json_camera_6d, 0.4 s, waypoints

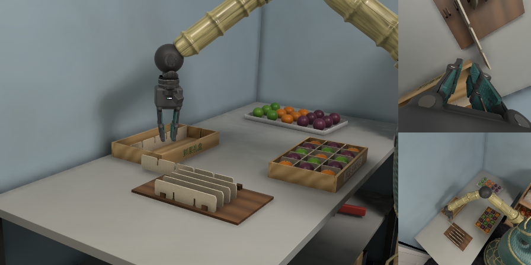R -96 4 1525, -3 96 27, -98 1 -17, 20. Base. Camera 1321, 3 -96 -28
{"arm": {"position": [-0.096, 0.004, 1.525], "rotation": [0.172, 0.276, -0.946, -0.985, 0.014, -0.175], "gripper": 0.020}, "base": [0.000, 0.000, 0.000]}

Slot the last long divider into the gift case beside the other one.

{"arm": {"position": [-0.045, 0.025, 1.456], "rotation": [0.576, 0.243, -0.780, -0.817, 0.133, -0.562], "gripper": 0.020}, "base": [0.000, 0.000, 0.000]}
